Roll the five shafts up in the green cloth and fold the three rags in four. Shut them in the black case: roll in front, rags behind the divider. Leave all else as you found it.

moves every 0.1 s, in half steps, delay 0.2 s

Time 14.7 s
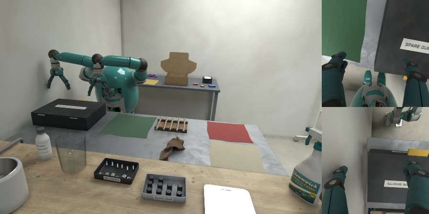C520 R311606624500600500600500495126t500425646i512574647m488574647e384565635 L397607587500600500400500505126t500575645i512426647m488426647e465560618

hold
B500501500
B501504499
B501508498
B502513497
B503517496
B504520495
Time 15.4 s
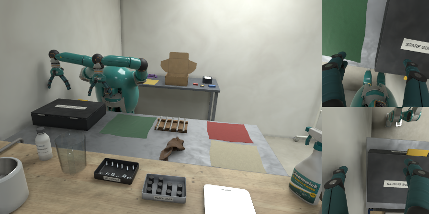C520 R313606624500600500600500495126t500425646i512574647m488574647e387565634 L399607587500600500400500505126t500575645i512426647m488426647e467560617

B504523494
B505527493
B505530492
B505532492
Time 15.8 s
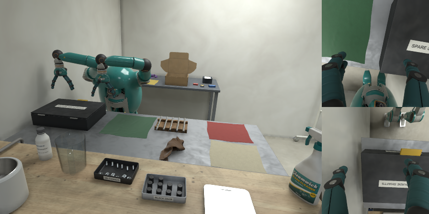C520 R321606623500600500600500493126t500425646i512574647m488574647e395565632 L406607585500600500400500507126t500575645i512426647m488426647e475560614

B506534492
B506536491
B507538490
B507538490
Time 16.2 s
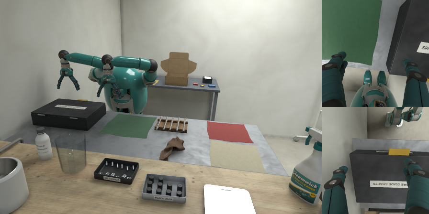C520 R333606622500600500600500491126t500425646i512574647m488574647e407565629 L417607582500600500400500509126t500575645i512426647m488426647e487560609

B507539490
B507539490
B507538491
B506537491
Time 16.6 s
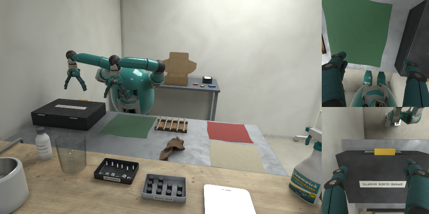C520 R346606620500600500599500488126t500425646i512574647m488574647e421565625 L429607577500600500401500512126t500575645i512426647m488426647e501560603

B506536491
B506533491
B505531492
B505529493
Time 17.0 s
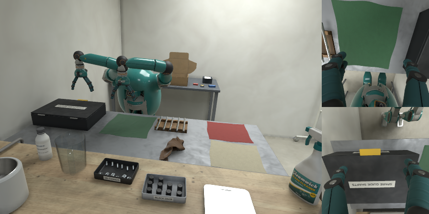C520 R360606618500600500599500485126t500425646i512574647m488574647e434565621 L442607573500600500401500515126t500575645i512426647m488426647e513560596

B505526494
B504523494
B503519495
B502515496
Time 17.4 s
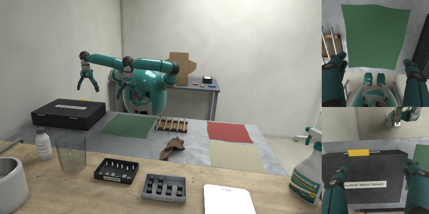C520 R369606617500600500599500484126t500425646i512574647m488574647e442565619 L450607570500600500401500517126t500575645i512426647m488426647e520560593

B502511497
B501507498
hold
hold
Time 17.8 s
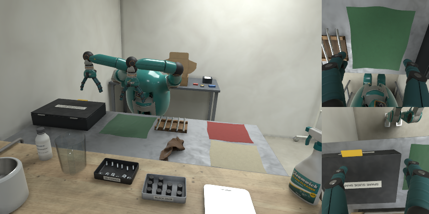C520 R375606616500600500598500482126t500425646i512574647m488574647e448565617 L455607568500600500402500518126t500575645i512426647m488426647e526560590

hold
R495500504497508500500t500507500i500493500m500493500
R495500507494516499500t500512500i500488500m500488500
R492500509492522499500t500511500i500489500m500489500
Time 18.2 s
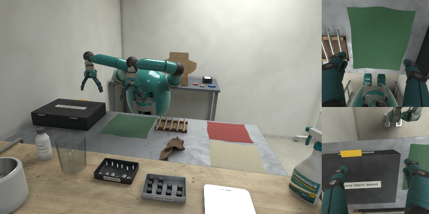C520 R374606616500600499598500482126t500425646i512573647m488573647e448565617 L455607568500600500402500518126t500575645i512426647m488426647e526560590

R490502510490524497500t500509499i500490499m500490499
R490502510490526497500t500507500i500489500m500489500
R490500510489530499500t500506500i500489500m500489500
R490500513489532499500t500506500i500488500m500488500
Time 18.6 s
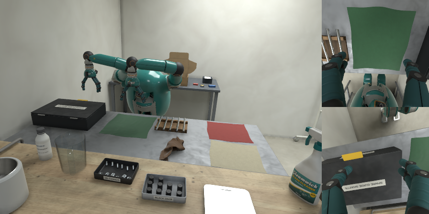C520 R373607618500600493594497466102t500439646i512558647m488558647e445564616 L455607568500600500402500518126t500575645i512426647m488426647e526560590

R488502514489532499500t500507500i500489500m500489500
R488502514489532499500t500507500i500489500m500489500e490492500
R489502511488532497500t500508500i500488500m500488500
R487500513488532497500t500509500i500490500m500490500
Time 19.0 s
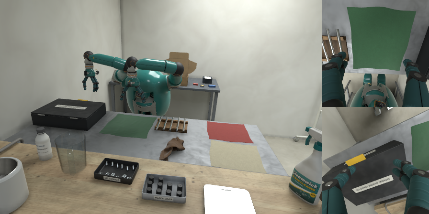C520 R370607620499599485583492445081t500447646i512545647m488545647e443563615 L455607568500600500402500518126t500575645i512426647m488426647e526560590

R488500514488532497500t500509500i500495500m500495500
R487502513488530497500t500509500i500497500m500497500
R487502513489530496500t500510500
R487502513491528495500t500505499i500493499m500493499
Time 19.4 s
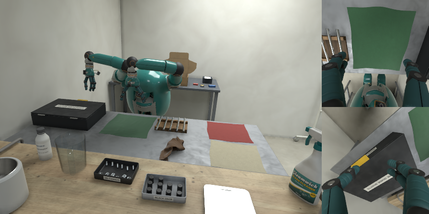C520 R368607623496597476567484428060t500457646i512535647m488535647e440562614 L455607568500600500402500518126t500575645i512426647m488426647e526560590

R487502510491526495500t500502500i500499500m500499500
R487502510492522496500t500502500
R487502510491518495500e480486500
R485504510491516492500e474482500
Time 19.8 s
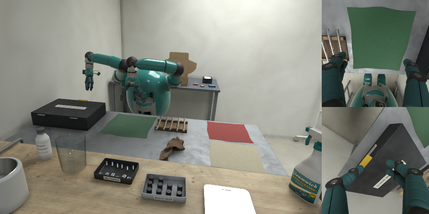C520 R365607625494595469551476417050t500464646i512531647m488531647e436562613 L455607568500600500402500518126t500575645i512426647m488426647e526560590

R486506508493514491500e470484501
R485508507490514487500
R483512508486512485500
R482518509482512481500
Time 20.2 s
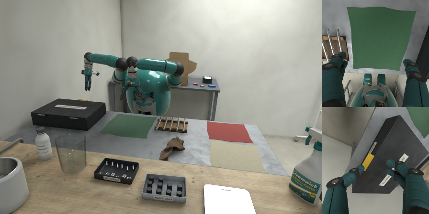C520 R362608627496593464539468414050t500466646i512533647m488533647e429558613 L455607568500600500402500518126t500575645i512426647m488426647e526560590

R482522509483510478500
R483524508482510476500
R483526508477510474500
R482526509476510473500
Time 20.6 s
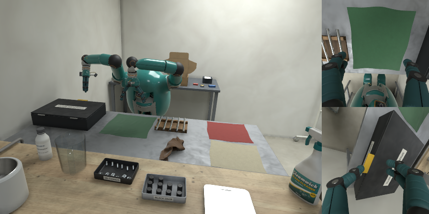C520 R358612629506588453526453416050t500466646i512533647m488533647e414553614 L455607568500600500402500518126t500575645i512426647m488426647e526560590

R482528509477510474500
R483528508477508474500
R485528507479508476500
R485526507480508478500e420494534
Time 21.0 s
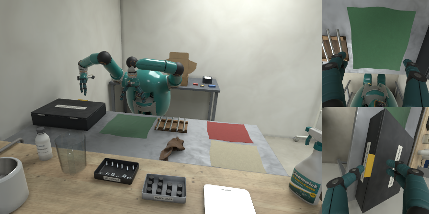C520 R355618630518576437509435424050t500466646i512533647m488533647e394549619 L455607568500600500402500518126t500575645i512426647m488426647e526560590

R488524507481506479500
R488520507485506484500
R489516506489506486500
R494508502
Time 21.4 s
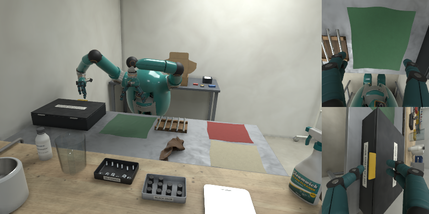C520 R352623631526562426494424435050t500466646i512533647m488533647e378549626 L455607568500600500402500518126t500575645i512426647m488426647e526560590

R500502500498500497500
hold
R500500500
R500502500t500505500i500495500m500495500
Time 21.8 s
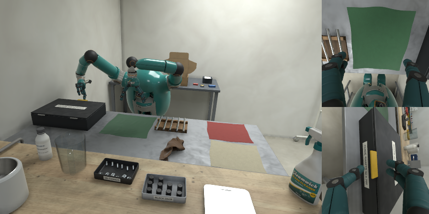C520 R352624631528557423489422438050t500466646i512533647m488533647e375550628 L455607568500600500402500518126t500575645i512426647m488426647e526560590

R502508496
R505514493t500506500i500495500m500495500
R507518489t500506500i500494500m500494500
R509520488t500503500i500498500m500498500
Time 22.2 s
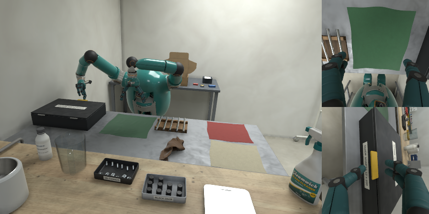C520 R352626631528557423489422438041t500470646i512528647m488528647e375550628 L455607568500600500402500518126t500575645i512426647m488426647e526560590

R507518487t500508498i500494499m500494499
R505512486t500502500i500497500m500497500
R500506484t500507498i500494499m500494499
R498504481t500499500i500500501m500500501
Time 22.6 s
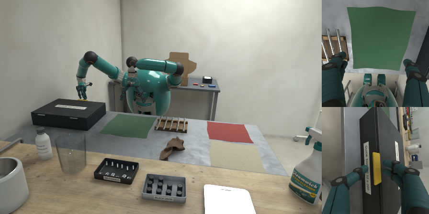C520 R353630628528557423489422438029t500477645i512523646m488523646e375552626 L455607568500600500402500518126t500575645i512426647m488426647e526560590

R497502477i500501500m500501500
R497500477t500497501
R497500480
R496500482
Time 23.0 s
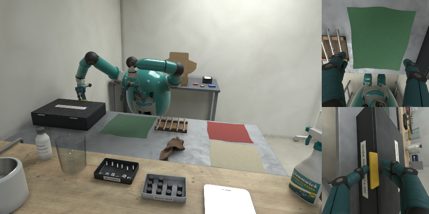C520 R353630624528557423489422438029t500477645i512522647m488522647e377552625 L455607568500600500402500518126t500575645i512426647m488426647e526560590

R499500488
hold
R500500500
hold
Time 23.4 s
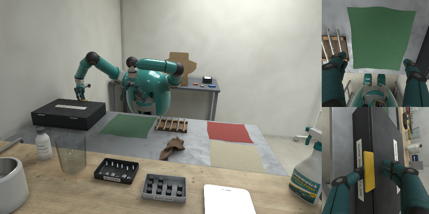C520 R352630621528557423489422438030t500476645i512523646m488523647e379552624 L455607568500600500402500518126t500575645i512426647m488426647e526560590

R500498500
R500486500
R500472500
R500464500
R499464498
R499464496t500502500
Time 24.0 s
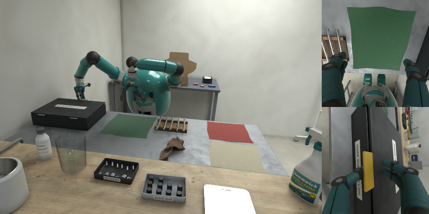C520 R352626621528557423489422438032t500475646i512523646m488523646e382550624 L455607568500600500402500518126t500575645i512426647m488426647e526560590

R499464496
R499464496
R499464493t500503499
R498464491
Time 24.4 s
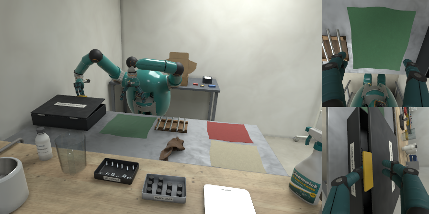C520 R352619620528557423489422438032t500474646i512523646m488523646e386546625 L455607568500600500402500518126t500575645i512426647m488426647e526560590

R498464491t500503499
R498466491
R499470493t500503499
R499482496
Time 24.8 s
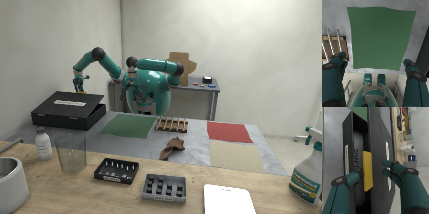C520 R352611619528557423489422438031t500475645i512523646m488523646e391544625 L455607568500600500402500518126t500575645i512426647m488426647e526560590

hold
Rt500503500
R500500500
R500496497
R498480491501502502500e518490504
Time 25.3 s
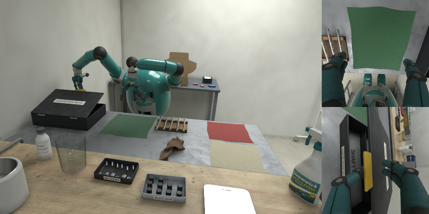C520 R352608618528557423489422438030t500476646i512523646m488523646e392543625 L455607568500600500402500518126t500575645i512426647m488426647e526560590

R498462484502504503500e534484504
R500450480504504505500
R499444476504504505500t500503499
R498442471504506505500
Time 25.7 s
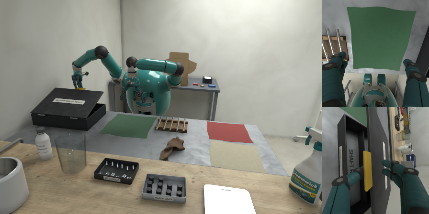C520 R351604616526558423489423438030t500476646i512523646m488523646e395541626 L455607568500600500402500518126t500575645i512426647m488426647e526560590

R497442467504508505500
R496444462505510506500
R495444461506510508500
R495446455507510509500
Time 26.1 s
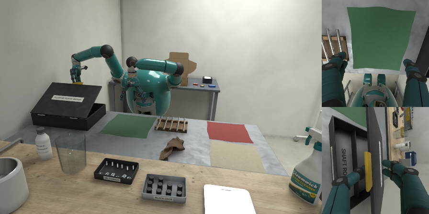C520 R350590610520562424489425435030t500476645i512523646m488523646e408539625 L455607568500600500402500518126t500575645i512426647m488426647e526560590

R494450454506510508500
R495452451506510508500
R493454449507512509500t500501499
R494458447507512509500
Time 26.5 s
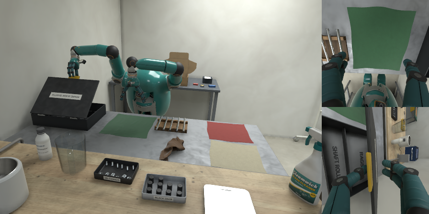C520 R349579601510567427488428432029t500477645i512523646m488523646e416541623 L455607568500600500402500518126t500575645i512426647m488426647e526560590

R494460444507512512500t500501500
R494462444507512512500
R493464442507514512500
R493468439507514512500t500501500
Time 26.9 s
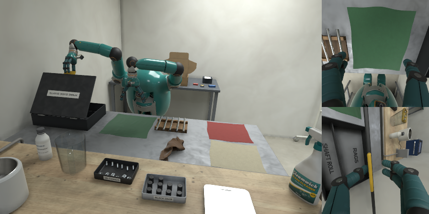C520 R347571591500572430488431429030t500476645i512523646m488523646e420544621 L455607568500600500402500518126t500575645i512426647m488426647e526560590

R492472438508512514500
R492474438508512514500
R492476438507512512500
R492480438505512513500
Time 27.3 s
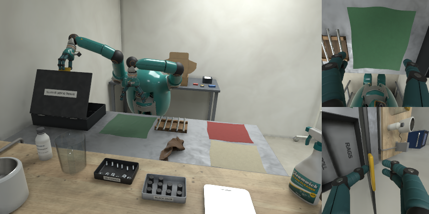C520 R345563576485576437487435425030t500477645i512523646m488523646e422549618 L455607568500600500402500518126t500575645i512426647m488426647e526560590

R490484439505510513500
R492488441504510512500t500500501
R494490444503510510500t500499500
R493494449503508510500
